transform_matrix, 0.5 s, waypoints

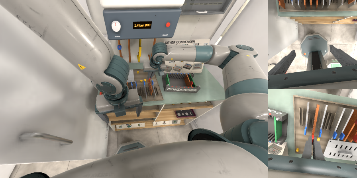R 571 -243 141, 28 -4 -96, 13 99 0, 6. L 280 -3 232, 0 0 -100, 0 -100 0, 128. Camera 128 -19 633, 59 -13 -80, -22 -97 0
right matrix: -0.952 0.133 0.275 0.571 0.127 0.991 -0.038 -0.243 -0.278 -0.001 -0.961 0.141; gripper: 0.006
left matrix: 1.000 0.000 -0.002 0.280 0.000 -1.000 0.002 -0.003 -0.002 -0.002 -1.000 0.232; gripper: 0.128

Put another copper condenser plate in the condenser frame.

right matrix: -0.890 -0.371 0.266 0.567 -0.355 0.929 0.110 -0.293 -0.288 0.003 -0.958 0.203; gripper: 0.000
left matrix: 1.000 0.002 -0.002 0.280 0.002 -1.000 0.001 -0.003 -0.002 -0.001 -1.000 0.233
